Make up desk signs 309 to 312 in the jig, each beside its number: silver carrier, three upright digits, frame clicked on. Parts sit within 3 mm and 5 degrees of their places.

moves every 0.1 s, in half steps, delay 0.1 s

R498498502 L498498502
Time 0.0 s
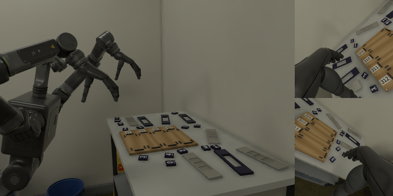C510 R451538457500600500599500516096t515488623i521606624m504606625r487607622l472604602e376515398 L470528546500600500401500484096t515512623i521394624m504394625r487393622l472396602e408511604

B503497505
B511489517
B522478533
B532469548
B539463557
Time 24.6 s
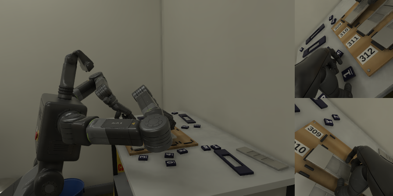C510 R514592508500600502596500529028t517518607i516577608m506545562r490542556l478542551e502561424 L463596548500600500401500488032t516486610i516421610m506456574r490460566l478461559e414538620

R498524496e491510479 L498526498t500499498i500500498
R498518500504498500500 L498520500t500498498i500502498
R498512502 L496514500t500499497
R498504500500500500500 Lt501497499i501503499
R498500500 L498502500t501496499i501505498m500500499
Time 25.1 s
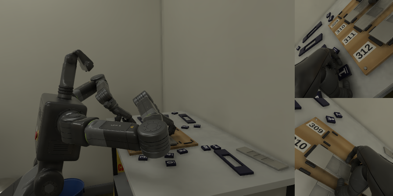C510 R514597507498600506595500530028t517518607i516577608m506545562r490542556l478542551e500564420 L463601547500600500401500488026t516481607i516425608m506456574r490460566l478461559e416541620

L500500500502500500500t501492498i501508497m500500497r500500497l501499498
L498498500t501490498i502510497
Lt500502501i499497502m500500502r500500501l500500501
Lt500505501
Lt500506501i499494502
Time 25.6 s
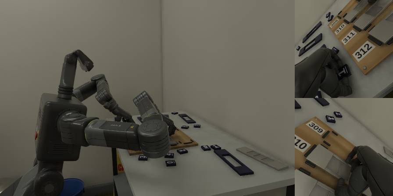C510 R514597507498600506595500530028t517518607i516577608m506545562r490542556l478542551e500564420 L463601547500600501401500488018t517476606i517430607m506456573r490460565l478461559e416541620

Rt499509498i502490497 Lt500499500i500503500
Rt500503499i501496499 Lt500496500
R498496500t500499500i500501500 Lt500495500i500505500
Lt501496500i501505500
Rt499498501i499503501 Li501505500
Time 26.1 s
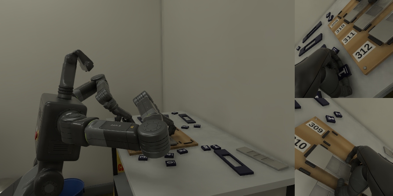C510 R514597507498600505595500530029t517517607i517577608m506545562r490542556l478542551e500564420 L464601547500600501401500488016t517475606i517432608m506456575r490460566l478461560e416541620

R498494500t499497503i499503503m500500501 Lt500501499i500502499m500500499
Rt499495505i499505506m500499505r500498503l500500503 L498496500t500496498i501505497m500500497r500500498l501500498
R498492500t499496504m500499506r500498506l500499504 L498482500t500491497i501508496r500500497
R498490500t499497503m500500506r500499505l501498506 L500464500t500490497i501508496m500500497l501499497
R498482502m500500506r500500503 L502446494500506500500t501489496i502511496m500500497r500500497
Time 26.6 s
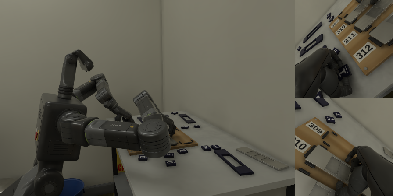C510 R514596507498600505595500530037t516512612i515583614m506544568r490540560l478541555e500564420 L464599547500600501401500488015t517474606i517434607m506456572r490460564l479461558e416541620

R500476500m500499505r500500502l500500502 L507438484500512500500m500500497r500500497l501500498
R508468493r500500502l500500502 L522448463500528500500m500500497r500500497l500500498
R525464484r500500502 L536470444500542500500m500500497r500500497l500500498e527494482
R558470464498498500500m500500501r500500502 L549486423498558500500e546510473
R588480445498496500500r500500502 L558494411498566500500m500500497r500499497l500499498e558520466
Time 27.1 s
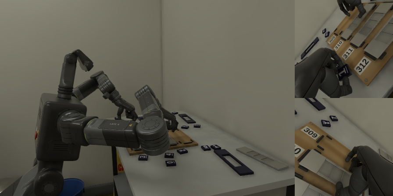C510 R518589505498600505595500530037t515511614i515583614m506543574r490540564l478540559e500562419 L469588539500600501401500511014t518474606i518433608m506456567r490460560l479460554e417536617

R608492433498496500500 L560500406498570500500
R619494427498496498500 L562498404500572498500m500500497l500499498
R619498427498496498500 L560498406498572498500
R619498427498496496500 L560498406498572498500t500490496m500499499r500499499l500499499
R619498427498496498500e495500492 L560500408498570498500
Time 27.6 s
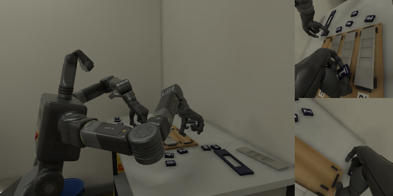C510 R546588488498600503594501534037t515511613i515583614m506544574r490540566l478540559e494563409 L485588515500600501425499566014t518474606i518433608m506456563r490459557l478459552e434543605

R619498427498496498500e504496504 L558504409498570498500
R621496425498496498500e511496517 L551508421498562500500r500499499e560544410
R621496427498496496500 L540510436498550500500e543526418
R616496431498496496500 L525508459500532498500e524506443
R612502433496496496500 L511508481500518498500e512500469
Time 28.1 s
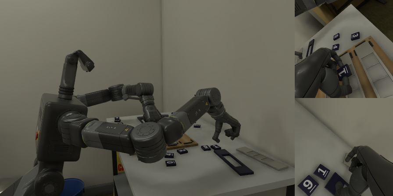C510 R577588468499600502593500537037t515511613i515583614m506544574r490540566l478540559e495563411 L498590495499600500468500595015t517474606i518433608m506455563r490458556l478458551e449553584

R598508442 L502504494
R583514453498498498500
R566516462498498498500
R544516475498498498500
R523512489 L496498502500500498500
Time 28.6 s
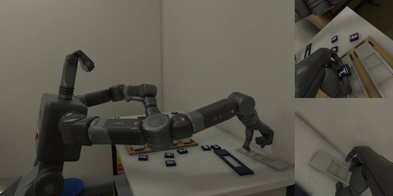C510 R600592455499600501592500540037t515511613i515583614m506544574r490540566l478540559e503561427 L499591493500600500473500596015t517474606i518433608m506455563r490458556l478458551e451553580

R508506498
hold
hold
hold
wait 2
R494496502
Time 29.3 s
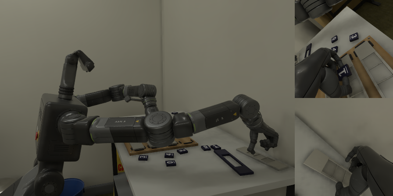C510 R602594454500600500592500540037t515511613i515583614m506544574r490540566l478540559e505560433 L499591493500600500473500596015t517474606i518433608m506455563r490458556l478458551e451553581

R492496502
hold
R494496502
hold
hold
R496512502 L498510500500498500500e500496496
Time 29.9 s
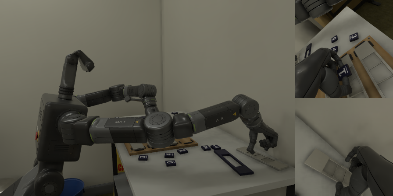C510 R602594454500600500592500540037t515511613i515583614m506544574r490540566l478540559e505561432 L499591493500600500473500596015t517474606i518433608m506455563r490458556l478458551e451553581

R496528502 L500524500e498492498
R496532502500498500500 L500526500e500496498
R496522502 L500518502e502504498
R496508502 L498508502
hold
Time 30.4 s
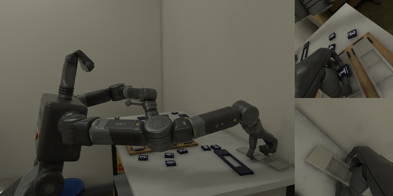C510 R602599454500600500591500541037t515511613i515583614m506544574r490540566l478540559e504563431 L500596493500600500472500596015t517474606i518433608m506455563r490458556l478458551e451552581

hold
hold
R496504500t501505494i500495493 Lt500495498i501506497
R496506500 Lt501500500i500501500
Rt501504495i501495495 Lt500501500i500499500
R496496502t501503498i501495499 L496494502t500502500i500498500
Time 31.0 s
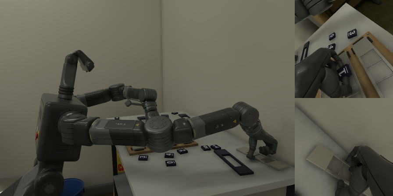C510 R602601454500600500591500541031t516515608i516578608m506544574r490540566l478540559e504564431 L500596493500600500472500596015t518474607i518433608m506455563r490458556l478458551e451552581

Rt500501500i500499500 L496486502t499503500i500498500
Rt500505500i501495499m500500498r500500498l501500499 L496476504500498500500t499503500i500497500
Rt500504500i500497499m500500497r500500497l501500498 L491466511500488500500t499504500i499496500m500501504r500500503l501502502
R496494500t500504499m500500497 L482462529500476500500t499502500m500500506r500501504l500501503
R492482500t501505498i501495499m500500497r500501498l500500498 L464468560500450500500m500500506r500502507l500502505
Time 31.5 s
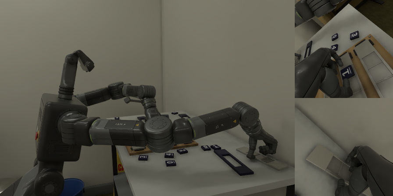C510 R602600454500600500591500541028t516517608i516576607m506544572r490540564l479540558e504564431 L499591495500600500467500594022t517479607i517428608m506456565r490458558l478459552e450549582

R486466501 L450480589500426500500m500500506l500501503e429418584
R475446510500502498500 L439490606500412500500m500501505r500500503
R466436524t500505499i501494498m500500499r500500499l500500499 L435494608500408500500r500500502l501500502e406404560
R449450543500502500500 L437498606500408500500r500500502
R432468564500504500500t499507499i500492498m500500498r499500498l500501498 L441498605500410500500m500500501
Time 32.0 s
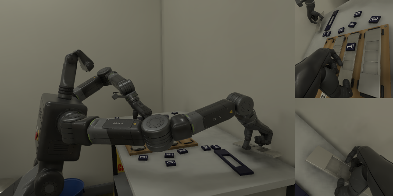C510 R597590457501600500592499540028t517518607i517577608m506544569r490541562l479540556e503562426 L486588518501600500415500553023t516479607i517427608m506456573r490459564l479460557e432530600

R413486577500506500500e479504451 L441500605500408502500r500500502l500500502
R398492588500506500500t500509498i501491498m500500498r500501498 L439500612500404502500r500500501
R388494593500506502500 L435498616500400500500e437458512
R386496595t501510497i502490496m500501498r500501498l500500499 L435498618502400500500e443464507
R386496595500504502500 L434498620502398502500e450470505
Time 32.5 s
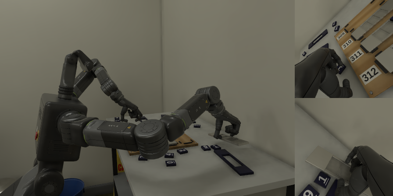C510 R574588477501600500594500535028t516517607i516576608m506544567r490542559l478541554e498562415 L471588546501600499403501475023t516479607i517427608m506456574r490460566l479460559e413517607

R388498593500506500500t501512497i502488496m500501498r500501498l500501498 L435500618502398504500e455478507
R388496593502506500500 L435500618502398502500l500501500e463494516
R386500595502506502500 L433504618502398502500e470518530
R392502592500506502500 L437510612502404502500
R396506588t500513496m500500498r499500499l500500499 L441520607502410504500
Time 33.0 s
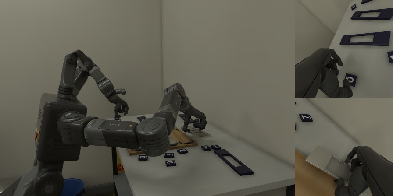C510 R546588501501600500595499530028t517518608i517576608m506545564r490543557l478542552e499562418 L455589575501600499457500410023t516479607i517427608m506456574r490460566l478461559e400514612

R420508567500504500500 L453522581502430504500
R447508541 L469522550502454502500
R475504518 L485514521502478502500
R490500505
hold
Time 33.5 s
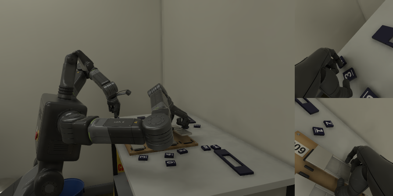C510 R531591513501600500596499528028t517518608i517577608m506545562r489543556l478542551e504562429 L447593590500600500500500400023t516479607i517427608m506456574r490460566l478461559e396519618

hold
L498498500
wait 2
R500498498
R502498498 L500498498
hold
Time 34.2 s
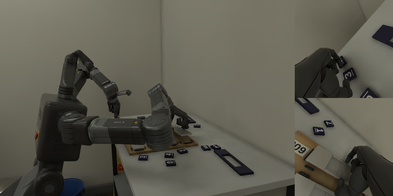C510 R532591513500600500596500528028t517518608i517577608m506545562r489543556l478542551e504562429 L447593590500600501500501400023t516479607i517427608m506456574r490460566l478461559e396519618

hold
hold
R498500498504500502500 L498502500498500500500
R498504496508500502500i501487495e495504486 L498506500
R498510494512500503500e491506477 L498514500500502500500
R496516496512500503500 L496518498500504498500
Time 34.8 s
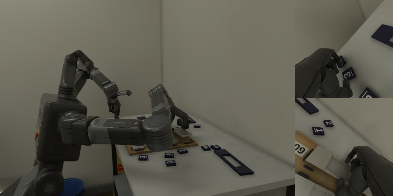C510 R532591513499600502596500528028t517518608i516577608m506545562r489543556l478542551e503562427 L448594590500600500500500400023t516479607i517427608m506456574r490460566l478461559e396520618

R496520496508500502500 L496520498
R498518500 L498520500
R498514500502500500500 L498516502
R498508500 L498510500
L498504500
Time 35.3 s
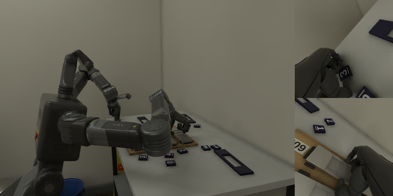C510 R532596512498600508596500528028t516518608i516577608m506545562r489543556l478542551e502565424 L448599590500600500498500400023t516479607i517427608m506456574r490460566l478461559e398522619

R498498500
hold
hold
Rt500506499i501493498 Lt501495500i500505500
Rt501500500i500499500
R498496500t500499500i500501500 Li501505500
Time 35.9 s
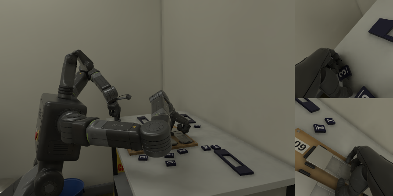C510 R532597512498600509596500528028t516518608i516577608m506545562r489543556l478542551e502565423 L448600590500600500498500400019t517477607i517430608m506456574r490460566l478461559e399522619

Rt500498501i500502500 Lt500498500i501505500
R498494500t499497501i499503501 Li501505500
R498494500t499494505i499506506m500499504r500499502l501498502 L498496500t500501499i500502499
R498492500m500499506r500498506l500499503 L498482500t500498499i500503498m500500498r500500498l501499499
R498490500i500502504m500500506l501498506 L500468498t500496499i500505498m500500497r500500497l501499498
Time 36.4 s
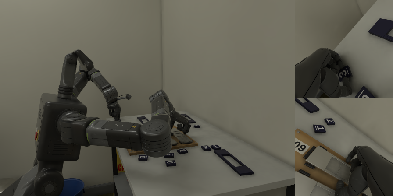C510 R532596512498600509596500528036t516513611i515582612m506544565r490542558l478540552e502565424 L447600590500600500498500400015t517476607i518434608m506456574r490460566l478461559e399522619

R498482500i500500501m500500506l500500504 L507450488500510500500t501495498m500500497l501500497
R498476498500498500500m500500505r500500502 L517444477500524500500t501494498i501506498m500500497r500500497l500500498e489474485
R502466494500494500500m500499504r500500502l500500502 L537454454500550500500t500494497i501507497m500500497l500500498e503476480
R507464488500488500500 L556472431500574500500t500493497i502508496m500500497r500499498l500499498
R515472477498474500500m500500501r500500502 L569488418500590500500
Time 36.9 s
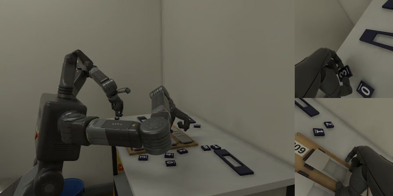C510 R532591512497600509595500531037t515511613i515583614m506543573r490541564l478540558e502563424 L453589584500600500474500403014t518474607i517434608m506456569r490460562l479460556e396517616

R526482466498458498500r500500502l501500501 L576496410500596500500t500492497i502509496m500500498r500499498l500499498
R533490452496442498500 L578498409500600500500e538516494
R538496442496434498500 L576498406500600498500t500491496i501510496m500499498r499499498l500499498e536518496
R542496438496428496500 L576498408498600498500e540530500
R542496438498428496500 L576498408498600498500t500489495i501512495m500499498r500499498e548540501
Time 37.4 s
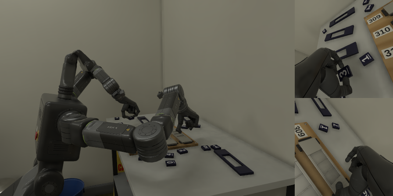C510 R540588501495600504573501568037t515511613i515583614m506544574r490541566l479540559e497564414 L472588561499600501411499455015t518474607i518434608m506456566r490458559l479459553e406519614

R542498440498426496500 L578500411498600500500e554542497
R542500440498426496500 L578500409498602500500e563546490
R542500442498428494500 L578500411496600498500i502513494m500500498r500500498l500500499e571552480
R537506446498432494500 L576498412496596498500e580566475
R531514452498440494500 L573498414498596498500e599600462
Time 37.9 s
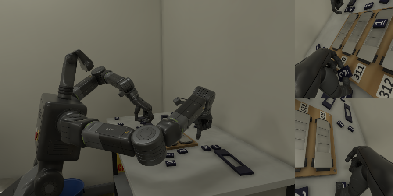C510 R551589485497600501520500598037t515511613i515583614m506544574r490541566l479540559e496566412 L492588538499600501408499539015t517474607i517434609m506455563r490457557l478459552e420529611

R525524459500448496500 L574502412498596500500e610626443
R518526471500464496500 L569508418498592500500
R509522485498480498500 L563510424498584500500
R500510494498492498500 L544508443498564498500
R496502500 L524508465498540498500
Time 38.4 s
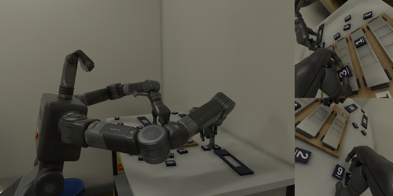C510 R557595477500600500487500599037t515511613i515583614m506544574r490541566l479540559e499568418 L510590517499600501461499592015t517474607i517434609m506455563r490458556l478459551e445552594

L509504491
hold
L500498502500500498500
hold
hold
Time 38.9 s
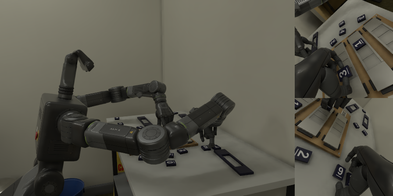C510 R557595478500600500486500599037t515511613i515583614m506544574r490541566l479540559e499568418 L512591515500600500472500596015t517474607i517434609m506455563r490458556l478459551e449556586

R498514502t501505494i501495493 L496512500498502500500
R498530502 L496524502
R498534502t501504495i501496495 L498528502
R498522502t500501499i499500500 L498518502
R496508500t500504499i501496499m500500499r500500499
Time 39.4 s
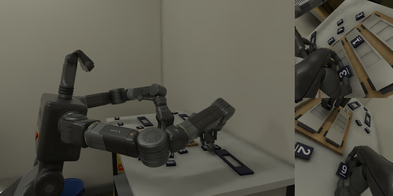C510 R557600478500600500486500599029t516516607i516578608m506544574r490541566l479540559e499570417 L512595514500600499473500596015t517474607i517434609m506455563r490458556l478459551e449559587

R496500500t499501500i500498500m500500501r501500500
Rt500505499i500496499m500500499
Rt500499500i500501500m500500501r500500501
Rt500499500
hold
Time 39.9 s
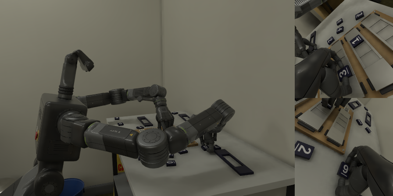C510 R557601478500600500486500599025t516519606i516575607m506544574r490541566l479540559e499570417 L512596514500600500473500596015t517474607i517434609m506455563r490458556l478459551e449559587

hold
hold
R496496502
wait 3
Rt501505500i500495500 L498500500t500494498i501507497
R498498502 L498498500t500499500i500501500
Ri501495500 Lt500501500i500499500
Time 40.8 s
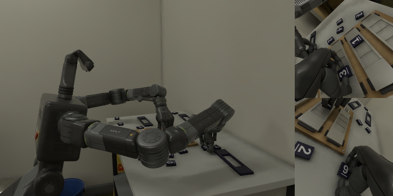C510 R557601478500600500486500599025t516519606i516575607m506544575r490541566l479540559e499570417 L512596514500600500473500596015t517474607i517434609m506455563r490458556l478459551e449559587

Ri500495500 L498496502t500502500i500498500
Rt499498500i500499500 L498488502t500503500i500497500
R496494500t500502499i501496499m500500498r500500498l500500499 L496478502t499504500i499497500
R496480500t500508498i501492497m500500497r500500497l500500497 L490468507500490498500t499504500i499495499m500501505r500500503l500501502e491474511
R496462502t501510497i501491496m500500497r500500497 L481464519500474500500t500502500m500501506r500501504l501502505
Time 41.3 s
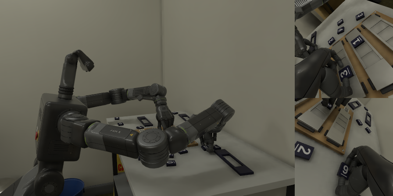C510 R557601478500600500486500599021t516521606i517570607m506544574r490541566l479540559e499570417 L512594515500600500473500596020t517477607i517431609m506455563r490458556l478459551e449558587

R492444507500510500500t501511497i501489496m500500497r500500497l501501498 L467468540500446500500m500500506r500500505
R485438515500522500500t501511497m500500497r500500497l501501498 L456482557500422500500m500500506r500501504
R472448530500548500500m500500497r500500497l501501498 L448490567500408500500m500500505r499500503l500500502
R459466544500568500500i502489496m500500497r500500497l500500498e475488454 L446496567500406500500e430424558
R453484549500582500500e473488454 L448498563500408500500m500500502r500500502l500500502e438426538
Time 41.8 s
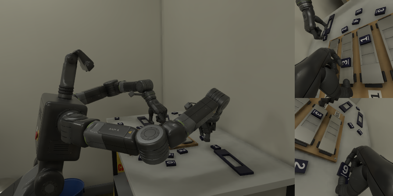C510 R554590481500600500503500600019t517523607i517569607m506544569r490541561l479541555e498567415 L505588525500600500430500572023t517479607i516427608m506456572r490459563l479461557e438546602

R451494551500586500500m500500497r500501497l500500498 L450498561500410500500e449438521
R451498553502588500500 L452500561498412500500l500500502e461448508
R451500555502588500500m500500497l500501498 L452502563498412500500r500501501
R453504555502586500500 L452510563500412502500
R455504555502586500500m500501498r500501499 L452518561500410502500r500501501
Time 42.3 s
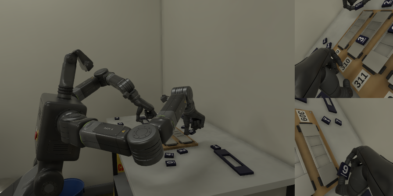C510 R542589493500600499569501573019t517523607i517569608m506544565r490541557l478541552e494564409 L492589541501600500400501503023t517479607i516427608m506456574r490459565l478461559e424531609

R461508546500574500500 L457528553500420502500e501480486
R472508530500550500500 L470526538502444500500r500500501
R485506515500528500500 L481520521502470500500
R494502504500512500500 L492510507500488502500
L496502502500496502500
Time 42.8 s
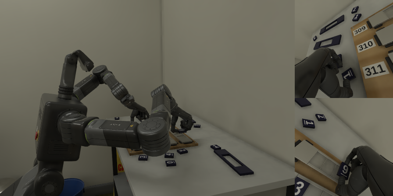C510 R535591503500600500596500528019t517523607i517569608m506545563r490542556l478542551e500562420 L484594553501600500414501448023t517479607i516427608m506456574r490460566l478461560e424527607

hold
R496498502
L498500500
R498510502 L498512500
R498524500 L498528500
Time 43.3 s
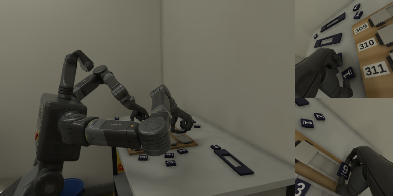C510 R534591503500600500596500526019t517523607i517569608m506545563r490542556l478542551e500562420 L484595553500600500415500447023t517479607i516427608m506456574r490460566l478461560e424527607

R498528500500502500500 L498532500
R498520500 L498526500
R498508502 L496512500
hold
hold
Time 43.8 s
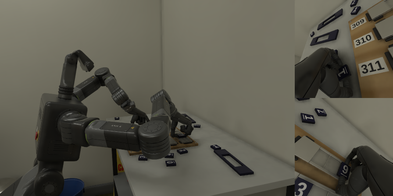C510 R535596503500600500597500526019t517523607i517569608m506545563r490542556l478542551e500565420 L484601553500600500415500447023t517479607i516427608m506456574r490460566l478461560e426531607

R498498500
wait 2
Rt501509497i501490497r499501499 Lt500498500i501502500
Rt500504499i500496499r500501500 Lt500495500i501505500
Rt500499500i500501500r500499500
Rr500499500 Li500505500
